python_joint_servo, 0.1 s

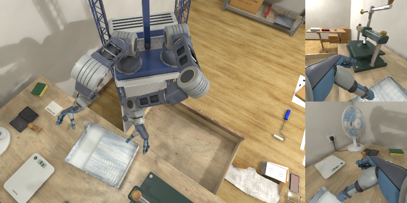R joints 21 58 -29 137 13 -60 102, 488 -512 299, 73 -33 -60, -47 -88 -9, 81, tips 13 -10 103, 18 89 104, 3 89 105, -10 89 102. L joints 1 73 53 119 36 -86 25, 671 -161 304, 57 -57 -60, -66 -75 9, 81, tips 13 11 103, 18 -89 104, 3 -89 105, -11 -90 102. Torso joints 749. Camera 952 -121 1240, -48 8 -87, 18 98 -1
right.servo_j([0.364, 1.013, -0.502, 2.399, 0.229, -1.042, 1.772])
right.gripper.move(0.081)
right.move_thumb(0.013, -0.010, 0.103)
right.move_index(0.018, 0.089, 0.104)
right.move_middle(0.003, 0.089, 0.105)
right.move_ring(-0.010, 0.089, 0.102)
left.servo_j([0.011, 1.282, 0.929, 2.082, 0.635, -1.497, 0.439])
left.gripper.move(0.081)
left.move_thumb(0.013, 0.011, 0.103)
left.move_index(0.018, -0.089, 0.104)
left.move_middle(0.003, -0.089, 0.105)
left.move_ring(-0.011, -0.090, 0.102)
torso.move(0.749)

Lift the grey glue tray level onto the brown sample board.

finish()
